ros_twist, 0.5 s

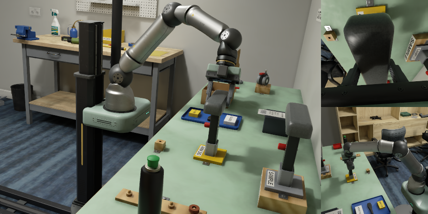R 555 -310 205, 0 -47 -88, 100 0 0, 58. Base. Camera 705 -1361 520, -30 90 -32, 94 34 7

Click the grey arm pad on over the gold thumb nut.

twist: {linear: {x: -0.001, y: 0.001, z: -0.009}, angular: {x: 0.00, y: 0.00, z: 0.00}}
gripper: {position: 0.043}
cmd_vel: {linear: {x: 0.000, y: 0.000}, angular: {z: 0.000}}
